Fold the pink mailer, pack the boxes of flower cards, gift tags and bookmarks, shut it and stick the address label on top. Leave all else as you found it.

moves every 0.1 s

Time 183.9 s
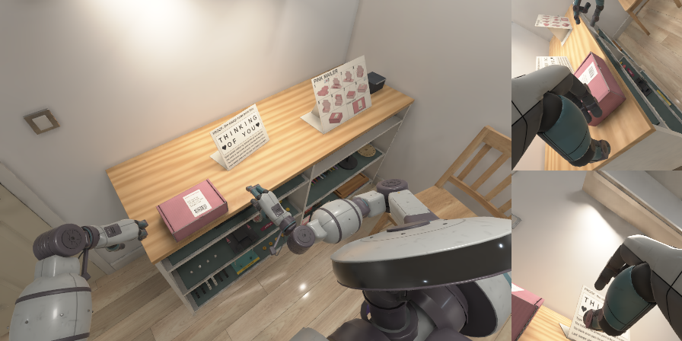C549 R493712405445544571474410535023t521528653i522588655m509555592e633719410 L393705355479594527420500440041t521473653i530412655m506412654e410679224

hold
hold
hold
hold
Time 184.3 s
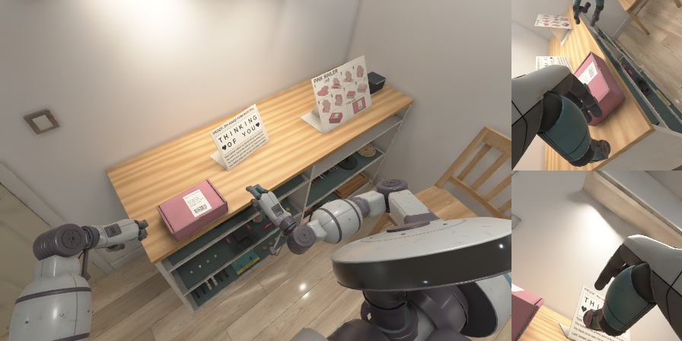C549 R493712405445544571474410535023t521528653i522588655m509555592e633719410 L393705355479594527420500440041t521473653i530412655m506412654e410679224

hold
hold
hold
hold
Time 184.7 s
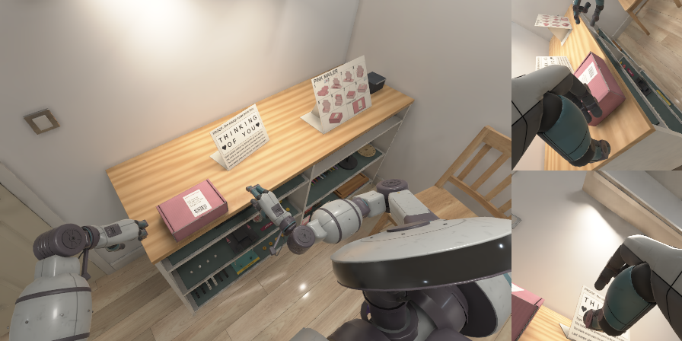C549 R493712405445544571474410535023t521528653i522588655m509555592e633719410 L393705355479594527420500440041t521473653i530412655m506412654e410679224

done
